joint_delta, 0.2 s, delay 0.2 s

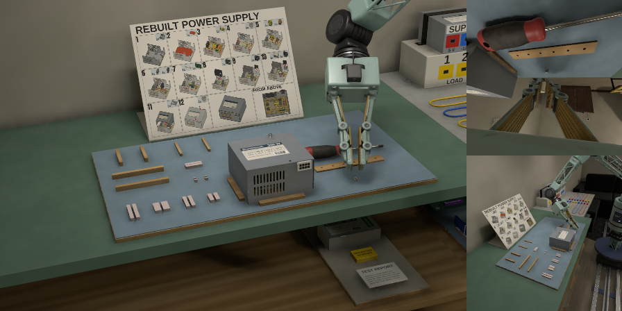R joints 17 57 82 48 77 37, 859 -3 65, -12 79 -60, -99 -15 -1, 14. Torso joints 67. Base. Camera 802 1435 816, 20 -86 -46, -98 -21 -3

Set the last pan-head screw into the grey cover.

R420405573326289649503 B500500500
